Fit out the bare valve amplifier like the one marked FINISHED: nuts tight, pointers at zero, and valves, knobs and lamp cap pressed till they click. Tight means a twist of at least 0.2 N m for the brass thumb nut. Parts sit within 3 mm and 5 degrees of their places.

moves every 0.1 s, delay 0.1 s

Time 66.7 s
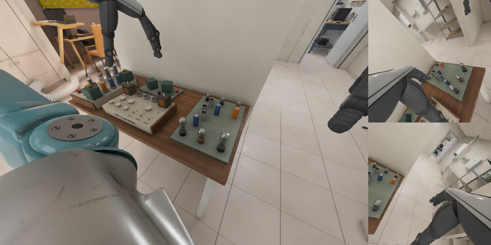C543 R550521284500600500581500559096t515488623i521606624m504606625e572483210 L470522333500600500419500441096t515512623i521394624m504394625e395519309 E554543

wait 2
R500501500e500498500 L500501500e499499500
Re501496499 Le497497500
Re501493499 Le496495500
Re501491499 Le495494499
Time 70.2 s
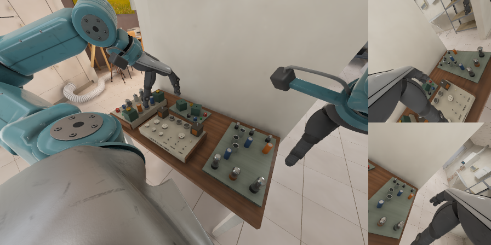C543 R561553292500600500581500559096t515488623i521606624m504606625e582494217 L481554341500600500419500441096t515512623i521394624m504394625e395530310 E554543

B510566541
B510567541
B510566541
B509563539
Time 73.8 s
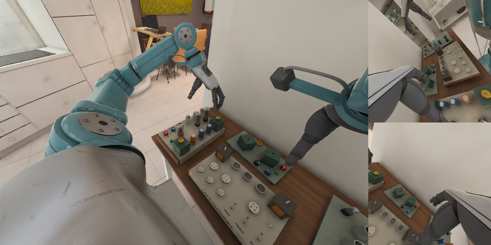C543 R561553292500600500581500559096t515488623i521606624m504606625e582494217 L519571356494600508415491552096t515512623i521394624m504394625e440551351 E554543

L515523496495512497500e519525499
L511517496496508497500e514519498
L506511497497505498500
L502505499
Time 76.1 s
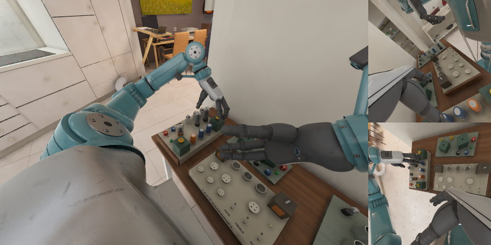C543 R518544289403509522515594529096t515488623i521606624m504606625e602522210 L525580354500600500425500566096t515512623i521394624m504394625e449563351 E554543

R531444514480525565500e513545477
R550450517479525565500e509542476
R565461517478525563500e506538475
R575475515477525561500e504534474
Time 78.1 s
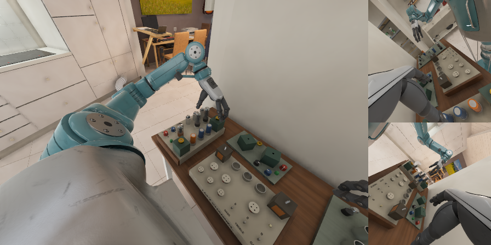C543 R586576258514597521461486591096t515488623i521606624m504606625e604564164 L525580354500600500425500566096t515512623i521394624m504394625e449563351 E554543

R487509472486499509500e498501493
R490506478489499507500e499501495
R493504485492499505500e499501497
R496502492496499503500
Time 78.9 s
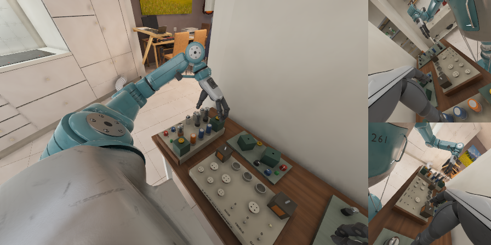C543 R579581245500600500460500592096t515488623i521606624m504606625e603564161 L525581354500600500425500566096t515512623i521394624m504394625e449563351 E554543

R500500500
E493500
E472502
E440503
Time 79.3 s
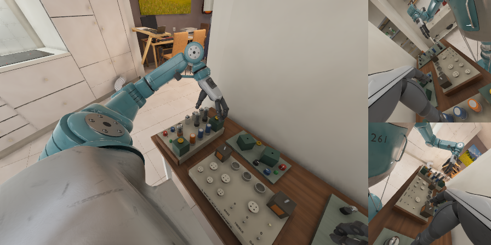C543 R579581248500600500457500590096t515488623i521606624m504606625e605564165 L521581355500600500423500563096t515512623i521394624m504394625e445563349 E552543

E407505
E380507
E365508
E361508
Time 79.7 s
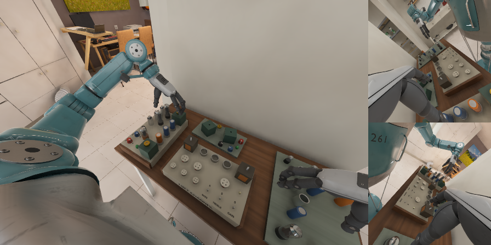C545 R567580277500600500426500567096t515488623i521606624m504606625e623564210 L473580354500600500404500529096t515512623i521394624m504394625e405563320 E530545

E371507
E393506
E426504
hold
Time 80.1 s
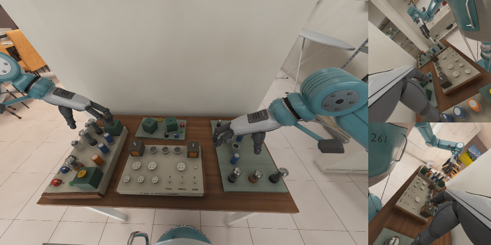C546 R534580306500600500402500520096t515488623i521606624m504606625e616563277 L414580323500600500403500476096t515512623i521394624m504394625e373562259 E499546

hold
hold
hold
hold
hold
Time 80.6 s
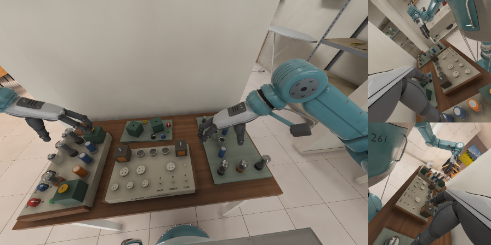C547 R527580309500600500401500510096t515488623i521606624m504606625e612563288 L406580315500600500406500467096t515512623i521394624m504394625e371562247 E494547

hold
R503502506500502500500t500505501i500495501m500495500 L503504505500498500500t500496501i500505501m500505500
R506503513500504500500t500510501i500490501m500489500 L507508511500494500500t500490501i500510501m500511500
R510506523500508501500t500511501i500488501m500488500 L512514519500489500500t500489501i500512501m500512500
R513508531500511501500t500513500i500488500m500488500 L516519526500485500500t500489500i500510500m500511500
R515509536500512500500t500512500i500489500m500488500 L519523531500483500500t500488501i500507501m500503500
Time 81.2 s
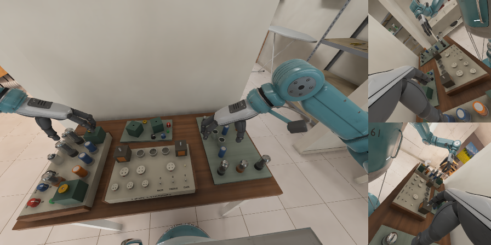C547 R529581314500600500401500517085t515497624i521596626m504597625e613563287 L408583319500600500409500459085t515503624i521404626m504403625e372564250 E494547

R515508536500512500500t500512500i500489500m500488500 L520525533500482500500t500499500i500501500m500501500
R512506528500510500500t500513500i500488500m500488500 L521525533501481500500t500493500i500503500m500502500
R508504517500506500500t500506500i500498500m500499500 L521525533501481500500t501481499i500512500m500508500
R504502508501503500500t501520498i500489499m500495499 L521525533501481500500t500499500i500499500m500501500
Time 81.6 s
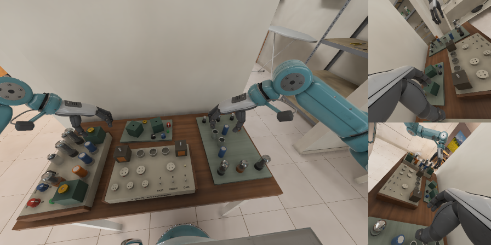C547 R535584328499600499406500533053t515513624i521580626m504581625e613564286 L417594334500600499424500435070t515494625i521411626m504408625e379572258 E494547

Rt500501500i500497500m500496500 L521526534501481500500t500506500i500497500m499500500
Rt500507499i500493499m500495499 L521525533501481500500m500498500
Rt499494500i500502500m500498500 L520525533501481501500i500498499
Rt500496500 L520524532501482501500
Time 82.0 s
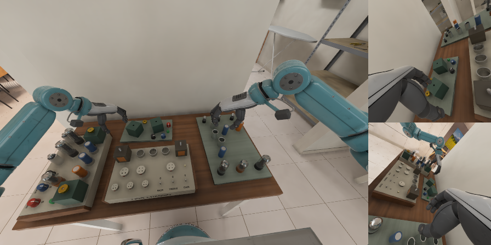C547 R536585330499600500406499535041t515520624i521575625m504578625e614564285 L425604346500600499442500418069t515494625i521411626m504410625e386576264 E494547

L519522530501483500500
L514517523501487500500
L509511515501491500500
L504505507
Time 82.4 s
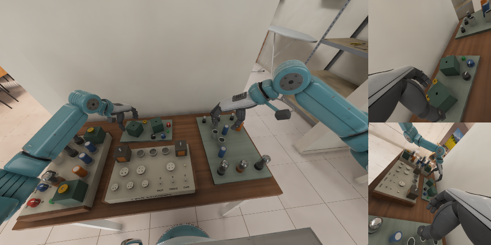C547 R536585330499600500406499535045t515517624i521577625m504577625e614564285 L432613358500600499463499407071t515496625i521410625m504410625e396580272 E494547

hold
hold
hold
L499503500500499500500
L499506500
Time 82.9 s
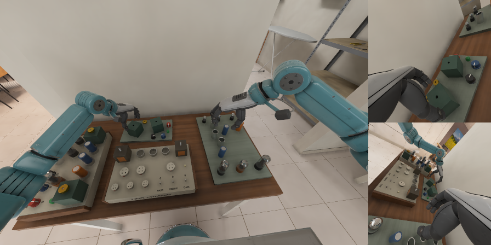C547 R536585330499600500406499535046t515517624i521577625m504577625e614564285 L434614360500600500466500406071t515496625i521410625m504410625e398581273 E494547

L500510500500499500500
L500513500t500499500i500504500m500503500
L500515500500499500500t500497500i500506500m500505500
L500514500i500506500m500505500
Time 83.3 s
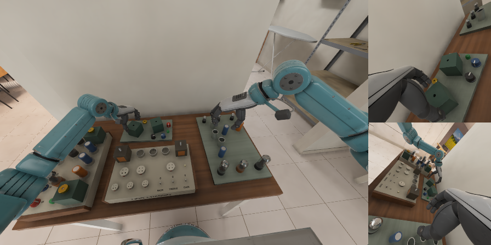C547 R536585330499600500406499535046t515517624i521577625m504577625e614564285 L433618360500600500467500405071t515496625i521411625m504411625e398583272 E494547

L500510500t500497500i500506500m500505500
L500506500t500497500i500506500m500505500
L500503500t500497500i500505500m500505500
Lt500497500i500500501m500505500
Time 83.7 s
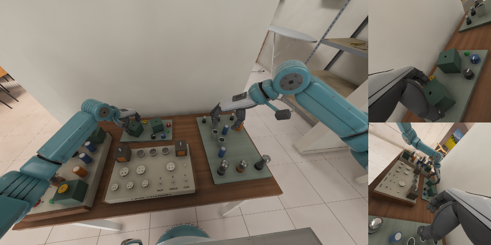C547 R536585330499600500406499535046t515517624i521577625m504577625e614564285 L433622360500600500468500405061t516493625i521418625m504417625e399584271 E494547

Lt500497500i500499500m500505500
Lt500497500m500500499
Lt500498500i500502500m500501500
L500499500t500491499i500507499m500504499
L502495499t500484498i500511499m500507499
L505488497500499500500t501482498i500512499m500508499
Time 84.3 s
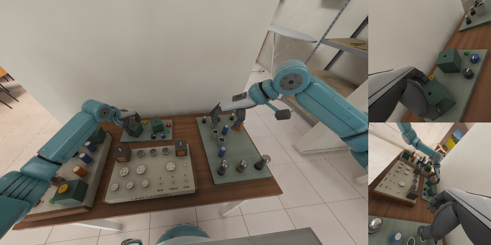C547 R536585330499600500406499535046t515517624i521577625m504577625e614564285 L433622360500600500468500405055t516490625i521420625m504420625e399584271 E494547

L512477493500497500500t501481498i499513499m500509499
L519467490500496500500i499513498
R500500500 L526461486500495500500t501481498m500509498
L530462484500494500500i500512498
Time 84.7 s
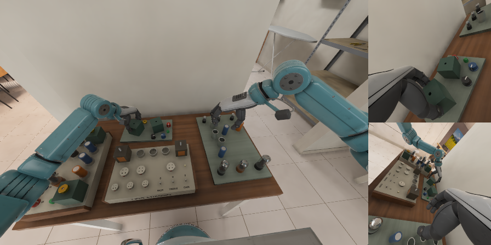C547 R536585330499600500406499535046t515517624i521577625m504577625e614564285 L438614358500600500471500404053t516489624i521422626m504421626e399583272 E494547

L536469480500493500500
L540475478499492500500
L544480476499491500500
L545483475500491500500
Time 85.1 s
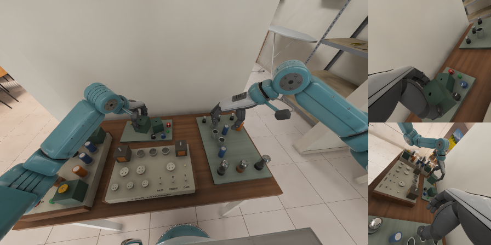C547 R536585330499600500406499535046t515517624i521577625m504577625e614564285 L453600350500600500481500402053t516490625i521422625m504422625e404582276 E494547

L546484474500491500500
L546485474500491500500
L546486475499490500500e534493519
L546489475499491500500e529483522
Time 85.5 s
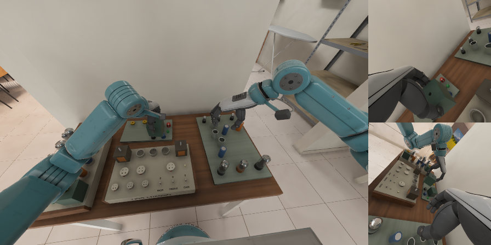C547 R536585330499600500406499535046t515517624i521577625m504577625e614564285 L472594339500600500495500400053t516490625i521422625m504422625e417584282 E494547

L544494475500491500500e525478521
L541501477500492500500e524479517
L531504483500494500500e520485512
L520505489499496500500e513489508
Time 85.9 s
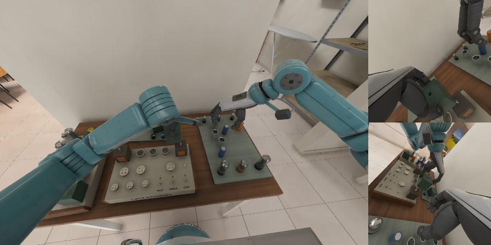C547 R536584330499600500406499535046t515517624i521577625m504577625e614564285 L490591329500600501508501400053t516490625i521422625m504422625e428576291 E494547

L509503494e505494504
hold
hold
hold
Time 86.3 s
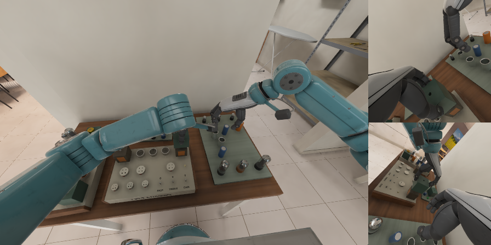C547 R536584330499600500406499535046t515517624i521577625m504577625e614564286 L495592326499600500512500401053t516490625i521422625m504422625e432573293 E494547

L500500501
L500501501
L500502501e497497501
L500505501e495494502
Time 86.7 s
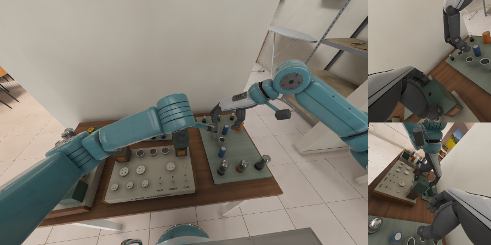C547 R536584330499600500406499535046t515517624i521577625m504577625e614564285 L495593326500600500512500401053t516490625i521422625m504422625e432573293 E494547

L499509502500499500500e492492503
L499514502e491493502
L499518501e491494501
L500520500e492495501
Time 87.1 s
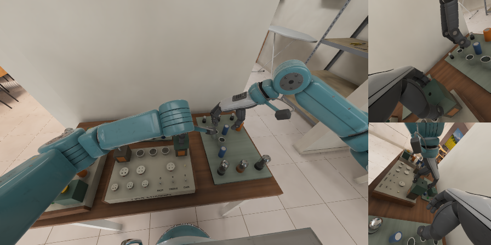C547 R536585330499600500406499535046t515517624i521577625m504577625e614564285 L495599326499600500512500401053t516490625i521422625m504422625e428570294 E494547

L500521500t500480497e493498500
L500521500e496504498
L500520500e497508496
L500518499e498508496
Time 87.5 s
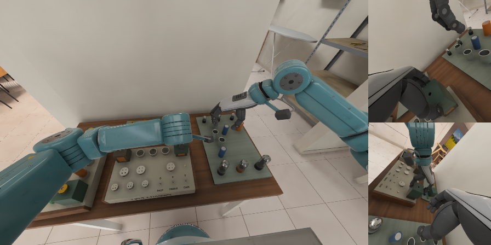C547 R536584330499600500406499535046t515517624i521577625m504577625e614564285 L495608326500600500512500401053t515490624i521422625m504422625e426571293 E494547

L500515499
L500510500
L500506500
L500503500
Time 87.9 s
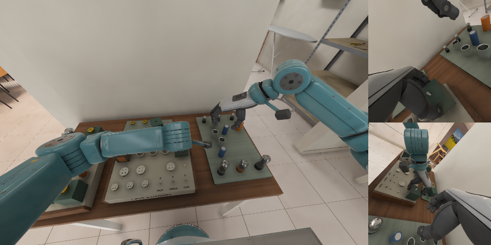C547 R536584330499600500406499535046t515517624i521577625m504577625e614564285 L495612326500600500513500401053t515490624i521422625m504422625e426573292 E494547

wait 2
Lt500485499i500508499m501506499
L500501501t500495500i500503500m500502500
Lt500501500i500499500m500499500
L500499500
L500494500t500501500i500499500m500499500
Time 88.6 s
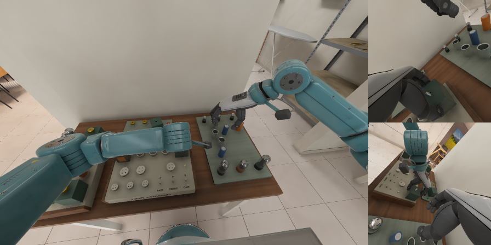C547 R536584330499600500406499535046t515517624i521577625m504577625e614564286 L495613327500600500513500401055t515491624i521422625m504421626e426573292 E494547

L500488500t500501500i500498500m500498500
L499480502500501500500t500504500i500494500m500494500
L496476505500504500500t500508500i500490500m500490500
L491480511500509500500t500506500i500491500
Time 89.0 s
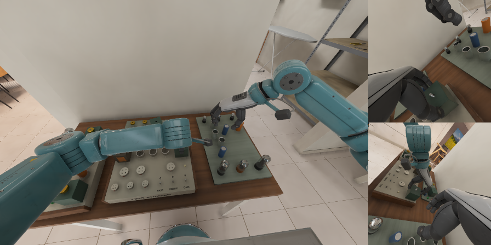C547 R536584330499600500406499535046t515517624i521577625m504577625e614564286 L495608327500600500512500401060t515493624i521419625m504418626e426571293 E494547

L487488515500513500500t500501500
L485495518500517500500
L484498520500518500500
L483501521500518500500
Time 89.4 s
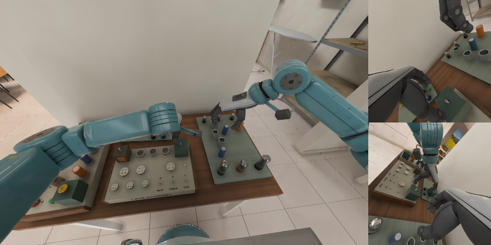C547 R536584330499600500406499535046t515517624i521577625m504577625e614564285 L490602332499600500494500400072t515498624i521410625m504410626e418567293 E494547

L482502521500519500500e476491494
L482504521500519500500
L482506521500518500500
L483508521500518499500
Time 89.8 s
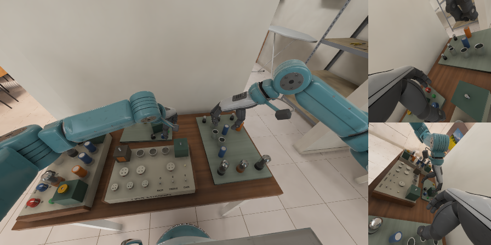C547 R536584330499600500406499535046t515517624i521577625m504577625e614564285 L483603341499600500467499405072t515497624i521410625m504410626e408563290 E494547

L483509521500519499500
L482509521500519500500
L482509521500518500500
L483509521500518500500
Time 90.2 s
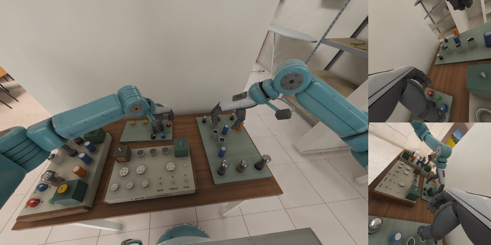C547 R536584330499600500406499535046t515517624i521577625m504577625e614564285 L475607351499600499440499420072t515497624i521410625m504410626e403562288 E494547

L483509521500519500500
L483508521500519500500
L483508521500518500500
L483509520501518500500
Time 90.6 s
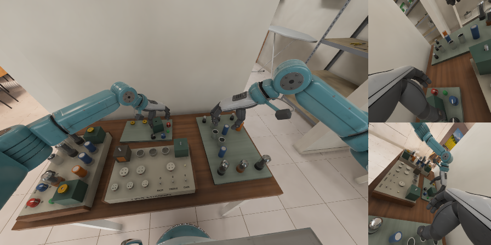C547 R536584330499600500406499535046t515517624i521577625m504577625e614564285 L469610359500600499423499436072t515497624i521410625m504410626e405562289 E494547

L485508518501517500500
L488506513501513500500
L493504509500508501500
L496502504500504501500
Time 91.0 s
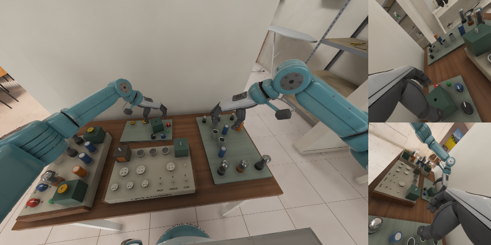C547 R536584330499600500406499535046t515517624i521577625m504577625e614564285 L462613366500600500410500456072t515497624i521410625m504410626e414562293 E494547

hold
hold
L500501500
hold
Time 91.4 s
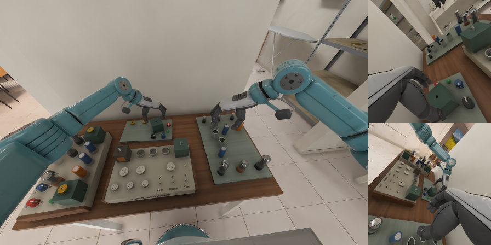C547 R536584330499600500406499535046t515517624i521577625m504577625e614564286 L461614367500600500409499458072t515497624i521410625m504410626e415562293 E494547

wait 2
L500504500
L501508501t500497500i500502500m500503500
L501514501t500495500i500505500m500505500
L500518501501500499500t500495500
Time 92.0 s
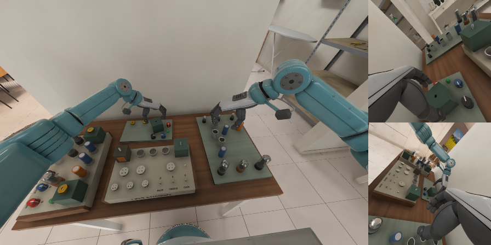C547 R536584330499600500406499535046t515517624i521577625m504577625e614564286 L461615367500600500409499458071t515496624i521410625m504411626e416562293 E494547

L500516500t500495500i500505500m500505500
L500510500t500496500i500505500m500505500
L500504500t500496500i500505500m500505500
Lt500496500i500505500m500505500
